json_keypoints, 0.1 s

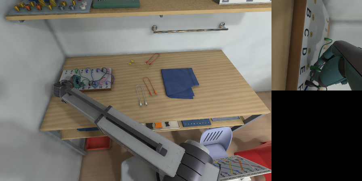R 654 500 885, 39 -61 -69, 81 58 -4, 0, tips 16 41 122, 16 63 122, 6 33 75, -8 29 68, -17 31 61. Base. Head -5 53. Camera 27 167 1606, 60 -5 -80, -8 -100 0
{"arm": {"points": [606.3, 573.3, 967.5, 645.4, 494.7, 885.0, 661.7, 506.3, 884.1], "thumb": [15.9, 41.2, 122.2], "index": [15.6, 63.4, 122.4], "middle": [6.5, 33.1, 74.8], "ring": [-8.0, 29.3, 68.4], "little": [-17.4, 30.8, 61.0]}, "base": [0.0, 0.0, 0.000], "head": [-0.081, 0.929]}

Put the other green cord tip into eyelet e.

{"arm": {"points": [605.5, 573.1, 964.7, 644.6, 494.6, 882.2, 660.8, 506.1, 881.3], "thumb": [17.5, 55.6, 116.2], "index": [18.1, 48.8, 118.9], "middle": [6.8, 33.1, 72.6], "ring": [-8.1, 29.2, 65.0], "little": [-16.3, 30.8, 58.4]}, "base": [0.1, -0.2, 0.000]}
